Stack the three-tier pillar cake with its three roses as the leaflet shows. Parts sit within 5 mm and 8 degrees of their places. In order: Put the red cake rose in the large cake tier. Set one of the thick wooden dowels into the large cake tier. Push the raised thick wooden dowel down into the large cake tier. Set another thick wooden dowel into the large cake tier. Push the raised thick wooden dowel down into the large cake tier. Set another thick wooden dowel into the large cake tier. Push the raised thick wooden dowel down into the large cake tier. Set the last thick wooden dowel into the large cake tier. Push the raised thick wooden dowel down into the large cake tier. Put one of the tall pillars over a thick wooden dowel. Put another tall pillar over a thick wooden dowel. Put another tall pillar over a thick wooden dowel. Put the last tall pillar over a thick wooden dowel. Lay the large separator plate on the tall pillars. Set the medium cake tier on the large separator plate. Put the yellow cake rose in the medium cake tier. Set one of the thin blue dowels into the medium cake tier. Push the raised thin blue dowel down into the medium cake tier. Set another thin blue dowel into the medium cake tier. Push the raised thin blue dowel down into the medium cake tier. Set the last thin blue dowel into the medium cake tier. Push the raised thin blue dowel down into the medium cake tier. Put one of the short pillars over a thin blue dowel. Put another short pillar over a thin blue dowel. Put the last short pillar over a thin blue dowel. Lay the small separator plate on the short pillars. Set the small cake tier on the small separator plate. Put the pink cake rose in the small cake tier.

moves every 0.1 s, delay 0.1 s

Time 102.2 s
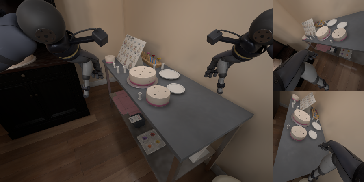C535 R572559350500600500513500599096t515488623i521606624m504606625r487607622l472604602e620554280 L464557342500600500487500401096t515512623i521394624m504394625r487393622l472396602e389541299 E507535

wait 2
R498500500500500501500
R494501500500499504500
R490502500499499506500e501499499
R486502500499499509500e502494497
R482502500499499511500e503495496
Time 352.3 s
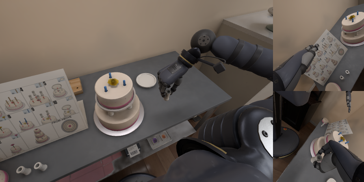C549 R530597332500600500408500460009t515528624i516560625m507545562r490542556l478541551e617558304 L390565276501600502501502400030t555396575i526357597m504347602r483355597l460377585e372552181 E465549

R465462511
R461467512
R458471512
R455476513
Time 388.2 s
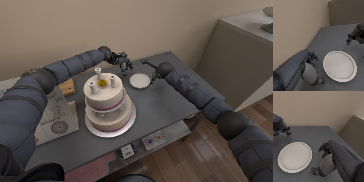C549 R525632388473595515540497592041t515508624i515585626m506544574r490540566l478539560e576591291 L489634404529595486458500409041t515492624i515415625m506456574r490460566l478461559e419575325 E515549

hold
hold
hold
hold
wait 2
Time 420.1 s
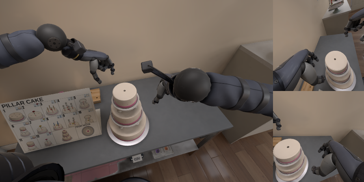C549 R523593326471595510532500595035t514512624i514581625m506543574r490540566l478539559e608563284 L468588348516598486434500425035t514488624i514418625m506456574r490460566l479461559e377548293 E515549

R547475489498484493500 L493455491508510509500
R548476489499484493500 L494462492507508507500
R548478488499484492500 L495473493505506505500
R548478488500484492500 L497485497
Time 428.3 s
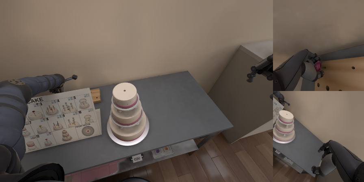C549 R589565310500600500466500594035t514512624i514581625m506544574r490540566l479539559e638552228 L367672391484597484569500428020t515473625i524437625m507440626r490460566l479461560e402579314 E515549

Lm500506500
Lt501495499i500503500m500501499r500500499
Lt501494499r500500498l500500498
Lr500500497
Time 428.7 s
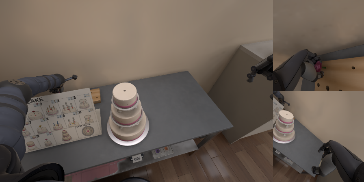C549 R589565310500600500466500594035t514512624i514581625m506544574r490540566l479539559e638552228 L367672391484597484569500428019t515473625i524436625m507443626r490460566l479461559e402579314 E515549

Lt500496499m500501499l500500498
Lm500502499
L500497500
L500487500e493486501
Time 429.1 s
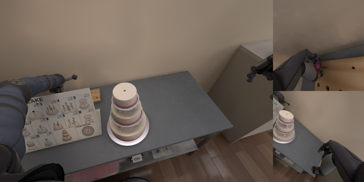C549 R589565310500600500466500594035t514512624i514581625m506544574r490540566l479539559e638552228 L367672391484597484569500428016t515471624i524437626m507442625r490460563l479461557e402579314 E515549

L500474500
L503463498500501500500
L508458496500503500500r500499499l500500499
L518457492500506500500
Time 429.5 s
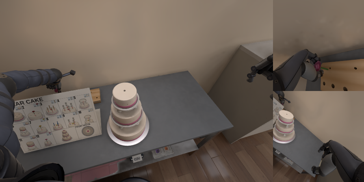C549 R589565310500600500466500594035t514512624i514581625m506544574r490540566l479539559e638552228 L368660390483597485568500427015t515470624i524438625m507443625r490460563l479461557e396570312 E515549

L528458489500509500500
L534461486500510499500
L537463485499511499500e481480480
Re500497497 L538465484499511500500
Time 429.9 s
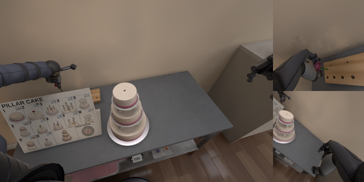C549 R589565310500600500466500594035t514512624i514581625m506544574r490540566l479539559e638552228 L380642385482598488559501419015t515470624i524438625m507443625r490459563l479461556e384558303 E515549

L539466484499512500500
L540467484499513500500
L540468483499513500500
L540469483500513499500
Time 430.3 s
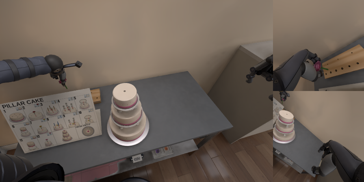C549 R589566310500600500466500594035t514512624i514581625m506544574r490540566l479539559e638552228 L396628379479597491543500410015t515470624i524438625m507443625r490459563l479461556e378553296 E515549

L541470483500513499500
L542470483499514500500
L542470483499514500500
L542471483499514500500
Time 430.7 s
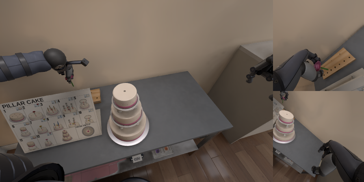C549 R589566310500600500466500594035t514512624i514581625m506544574r490540566l479539559e638552228 L414615371478597495524500403015t515470624i524438625m507443625r490459563l479461556e376551292 E515549

L542472482499514500500
L542473482499514500500
L543473482500514499500
L544473482500514499500e509487511
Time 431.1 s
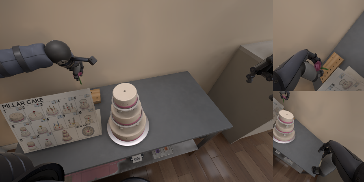C549 R589566310500600500466500594035t514512624i514581625m506544574r490540566l479539559e638552228 L432603364477597499503500400015t515470624i524438625m507443625r490459563l479461556e377549293 E515549

L544475482499514500500
L544475482500513500500
L544477481500513500500
L545478481500513500500
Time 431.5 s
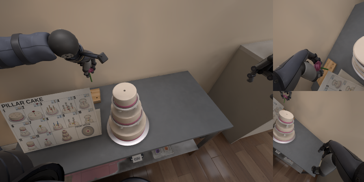C549 R589565310500600500466500594035t514512624i514581625m506544574r490540566l479539559e638552228 L451591356478597504483501401015t515470624i524438625m507443625r490459563l479461556e381543298 E515549

L546479481499512500500
L547481481499511499500e526479522
L547485481500511499500e528479521
L546493481500510500500e531482522
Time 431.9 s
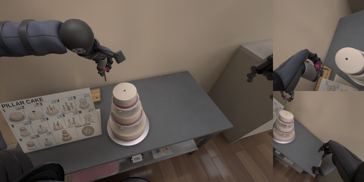C549 R589565310500600500466500594035t514512624i514581625m506544574r490540566l479539559e638552228 L470583348479597508466500406015t515470624i524438625m507443625r490459563l479461556e390536307 E515549

L543501482500509500500
L531512487500507500500
L517519493499505499500
L506514497499503499500
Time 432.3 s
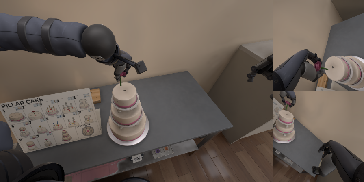C549 R589565310500600500466500594035t514512624i514581625m506544574r490540566l479539559e638552228 L486585341479597510455500411015t515470624i524438625m507443625r490459563l479461556e403531316 E515549

hold
hold
hold
hold
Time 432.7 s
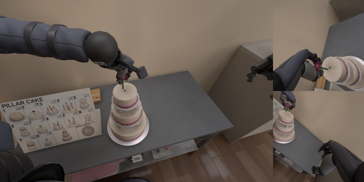C549 R589565310500600500466500594035t514512624i514581625m506544574r490540566l479539559e638552228 L487587341480597510453500412015t515470624i524438625m507443625r490459563l479461556e404532317 E515549

L500500500
hold
hold
hold
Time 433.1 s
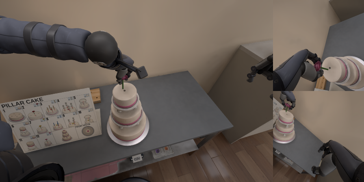C549 R589565310500600500466500594035t514512624i514581625m506544574r490540566l479539559e638552228 L487587341480597510453500412015t515470624i524438625m507443625r490459563l479461556e404532317 E515549

hold
L500500500503500499500
L500501500505500498500
L500501499505500498500
L501501498506500498500
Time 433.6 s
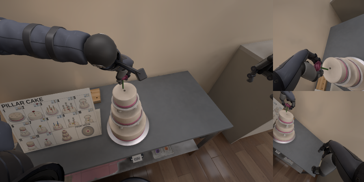C549 R589565310500600500466500594035t514512624i514581625m506544574r490540566l479539559e638552228 L487587341482597514453504412015t515470624i524438625m507443625r490459563l479461556e403533317 E515549

L501502499506500499500
L502502499505500499500
hold
L501501499501500499500
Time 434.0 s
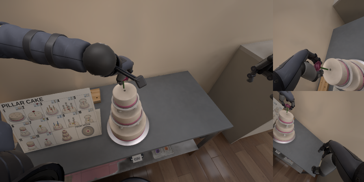C549 R589565310500600500466500594035t514512624i514581625m506544574r490540566l479539559e638552228 L488588341484596522454512412015t515470624i524438625m507443625r490459563l479461556e404534317 E515549

L500500500
hold
hold
hold
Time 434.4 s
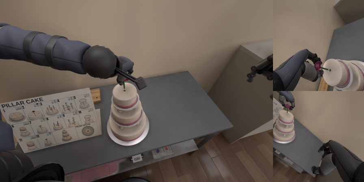C549 R589565310500600500466500594035t514512624i514581625m506544574r490540566l479539559e638552228 L488588341484596522454513412015t515470624i524438625m507443625r490459563l479461556e403534318 E515549

hold
L499504499499500500500
L499509499498500500500
L500510500e500501501
L500508500
L500507500
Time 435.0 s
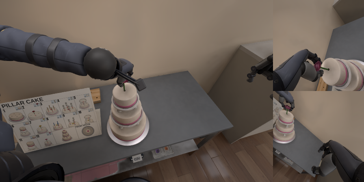C549 R589565310500600500466500594035t514512624i514581625m506544574r490540566l479539559e638552228 L488591341485597521454511412015t515470624i524438625m507443625r490459563l479461556e404535318 E515549

L500506499
L500504499t499499500m500501500
hold
hold
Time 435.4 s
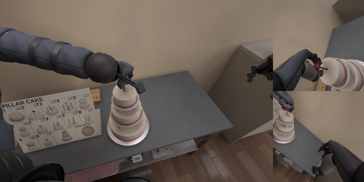C549 R589565310500600500466500594035t514512624i514581625m506544574r490540566l479539559e638552228 L488593341484597521454511412015t515470624i524438625m507443625r490459563l479461556e404536318 E515549

hold
L500506501500500499500
L500512501
L499515500
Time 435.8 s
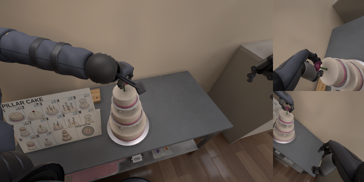C549 R589565310500600500466500594035t514512624i514581625m506544574r490540566l479539559e638552228 L488594341485597521454512412015t514470624i524438625m507442625r490459563l479461556e404537318 E515549

L499513500
L500508500
hold
hold
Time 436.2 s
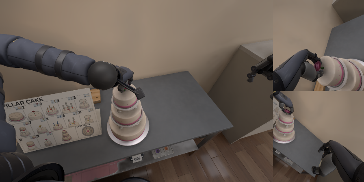C549 R589565310500600500466500594035t514512624i514581625m506544574r490540566l479539559e638552228 L488600341485597521454512412015t514470624i524438625m507442625r490459563l479461556e404540319 E515549

hold
Lt500499500
L500499500t500499500m500501500
L500498500t500502500i500498500m500498500
L500498500t500503500i500497500m500497500
L500498500t500505500i500495500m500495500
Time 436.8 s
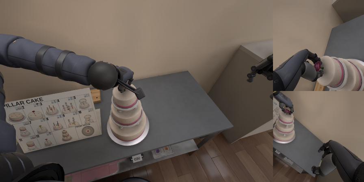C549 R589565310500600500466500594035t514512624i514581625m506544574r490540566l479539559e638552228 L488599341485597521454512412016t514471624i524438625m507442625r490459563l479461556e404540319 E515549

Lt500508500i500492500m500488500r500500501l500500501
L499498500t500515500i500485500m500481500r500500502l500500502
Lt501515500i500486500m500482500
L500498500t501510500r500500502l500500502
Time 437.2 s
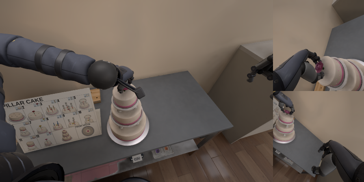C549 R589565310500600500466500594035t514512624i514581625m506544574r490540566l479539559e638552228 L488599341485597521454512412035t514479624i524429626m507430625r490459563l478461557e404539319 E515549

L500498500t500503500
L500493500r500501501
L500486500t500499500l501500501
L498476500499502499500e490487491
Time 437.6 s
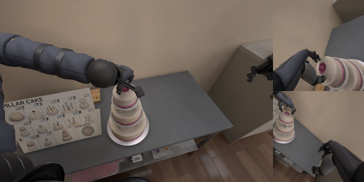C549 R589565310500600500466500594035t514512624i514581625m506544574r490540566l479539559e638552228 L488597341485597521454512412055t515489624i524419625m507419625r490459565l478461559e403539319 E515549

L493469500497505498500
L485464502495509497500
L478464504493513496500
L473467505492514496500
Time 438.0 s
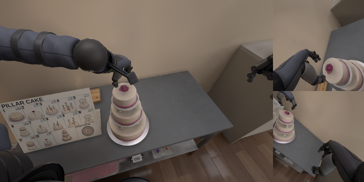C549 R589565310500600500466500594035t514512624i514581625m506544574r490540566l479539559e638552228 L485585341489598518448509415054t515488624i524419625m507419625r490460566l479461560e395535312 E515549

L472470505492514496500
L471471505492514496500
L470473505492514497500
L472479504494511498500
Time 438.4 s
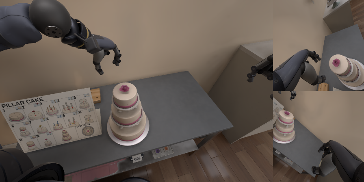C549 R589565310500600500466500594035t514512624i514581625m506544574r490540566l479539559e638552228 L473572343498600507432504427054t515488624i524419625m507419625r490460566l479461560e382538298 E515549

L477487503495508499500
L487494502
L496499501499502500500
hold
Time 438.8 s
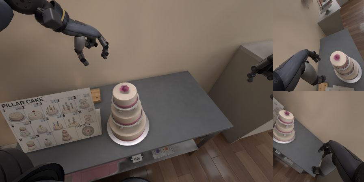C549 R589565310500600500466500594035t514512624i514581625m506544574r490540566l479539559e639552228 L464565344501600500423501436054t515488624i524419625m507419625r490460566l479461560e378541293 E515549

hold
L500500500
hold
hold
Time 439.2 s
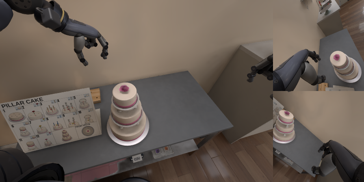C549 R589565310500600500466500594035t514512624i514581625m506544574r490540566l479539559e638552228 L464565344501600500423501436054t515488624i524419625m507419625r490460566l479461560e378541293 E515549

hold
hold
hold
hold
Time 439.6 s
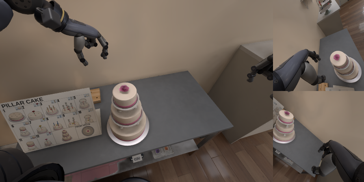C549 R589565310500600500466500594035t514512624i514581625m506544574r490540566l479539559e638552228 L464565344501600500423501436054t515488624i524419625m507419625r490460566l479461560e378541293 E515549

hold
hold
hold
hold
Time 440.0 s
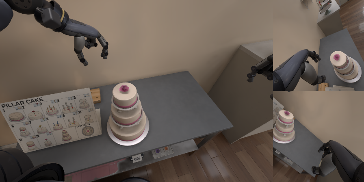C549 R589565310500600500466500594035t514512624i514581625m506544574r490540566l479539559e638552228 L464565344501600500423501436054t515488624i524419625m507419625r490460566l479461560e378541293 E515549

done
